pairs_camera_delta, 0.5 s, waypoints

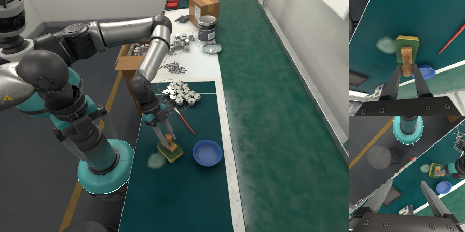R -193 73 488, 8 63 77, 74 -55 38, 80. L -19 89 710, 39 80 45, 65 -59 48, 30. Camera 685, -8 -63 -77

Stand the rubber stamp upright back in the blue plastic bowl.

R: position x=+0 y=+0 z=+0 | L: position x=+18 y=-12 z=-23 grip=-29
